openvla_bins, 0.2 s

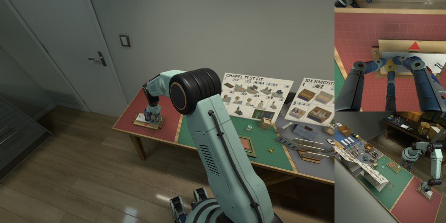R -83 55 776, 1 69 73, -72 -50 48, 23, tips 0 -19 146, 18 4 145, -17 12 146. Base. Camera 656, 0 -68 -73

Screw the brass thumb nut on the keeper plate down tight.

128 128 127 128 127 127 50 128 123 129 134 130 130 123 133 129 128 128 128
